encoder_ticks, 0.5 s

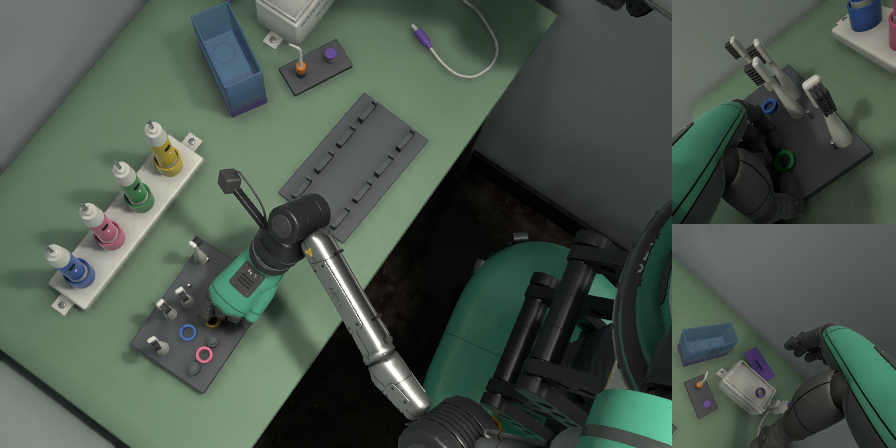R joints 66 27 -21 96 34 -109 22, 574 -224 354, 0 0 -100, 100 0 0, 96, tips 15 -12 123, 21 106 124, 4 106 125, -13 107 122, -28 104 102. L joints 39 11 -40 76 -10 -102 104, 565 180 9, 13 0 -99, -28 -96 -3, 17, tips 17 -24 106, 17 -69 107, 6 -43 74, -10 -40 66, -21 -39 60. Torso joints 284. Base. Camera 344 348 1309, 9 -24 -97, -91 -42 2
2801,2355,1813,3140,2438,808,2302,96,15,-12,123,21,106,124,4,106,125,-13,107,122,-28,104,102,2497,2175,1598,2915,1929,888,3226,17,17,-24,106,17,-69,107,6,-43,74,-10,-40,66,-21,-39,60,284,0,0,2048

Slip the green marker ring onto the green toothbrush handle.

2802,2354,1812,3139,2438,808,2302,96,15,-12,123,21,106,124,4,106,125,-13,107,122,-28,104,102,2496,2175,1599,2914,1932,890,3226,8,18,-29,106,18,-61,108,7,-43,75,-9,-40,66,-21,-39,59,284,0,0,2048
